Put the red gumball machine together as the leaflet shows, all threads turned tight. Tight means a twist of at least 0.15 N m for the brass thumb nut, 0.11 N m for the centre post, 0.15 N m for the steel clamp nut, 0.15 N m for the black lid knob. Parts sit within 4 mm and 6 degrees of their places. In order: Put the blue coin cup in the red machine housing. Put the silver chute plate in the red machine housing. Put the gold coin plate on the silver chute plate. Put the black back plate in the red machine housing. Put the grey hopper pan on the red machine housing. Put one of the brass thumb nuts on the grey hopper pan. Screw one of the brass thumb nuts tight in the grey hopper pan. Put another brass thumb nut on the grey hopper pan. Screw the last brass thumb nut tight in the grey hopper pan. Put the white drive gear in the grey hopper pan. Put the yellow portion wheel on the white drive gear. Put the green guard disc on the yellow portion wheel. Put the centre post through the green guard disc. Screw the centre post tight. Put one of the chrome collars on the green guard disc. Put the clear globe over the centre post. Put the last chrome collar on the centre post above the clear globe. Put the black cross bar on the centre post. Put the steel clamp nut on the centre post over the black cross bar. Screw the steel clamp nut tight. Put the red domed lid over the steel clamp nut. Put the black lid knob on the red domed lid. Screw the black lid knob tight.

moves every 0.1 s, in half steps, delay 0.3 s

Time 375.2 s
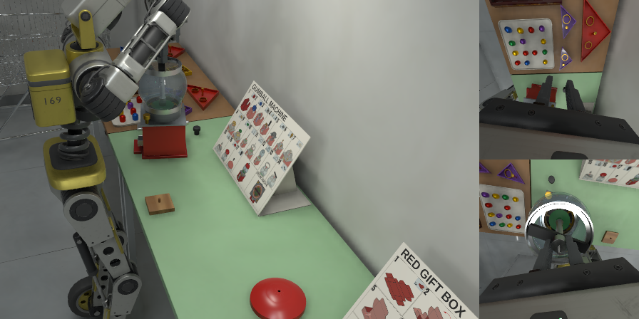C533 R447670663501600501550501413026e462604593 L449679737500600500599500512026e379635723

R498500500500616502500e502500500
R500500500500616502500e502500500
R500500500500606502500e502500498
R500500500500566502500
R498500500500524500500
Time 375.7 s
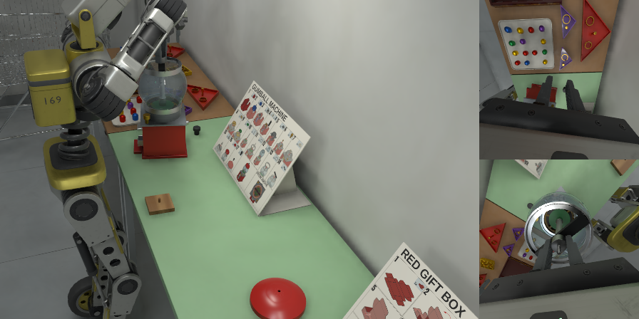C533 R447670663500600501445501416026e462603593 L449679737500600500599500512026e379635723

hold
hold
R500500500500500500510
R500500500500500500509
hold
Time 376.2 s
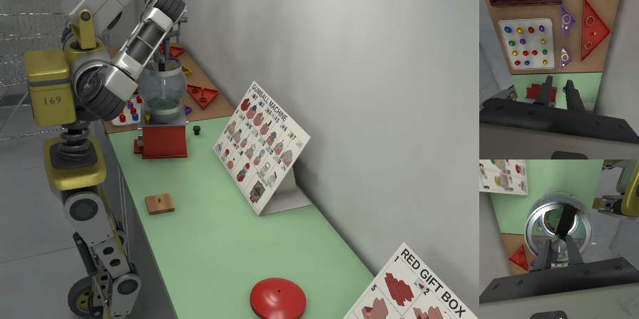C533 R447670663500600501423501436026e461603593 L449679737500600500599500512026e379635723

hold
R500500500500492500500
R500500500500450500500
R500500500500408500500
R500500500500388500500
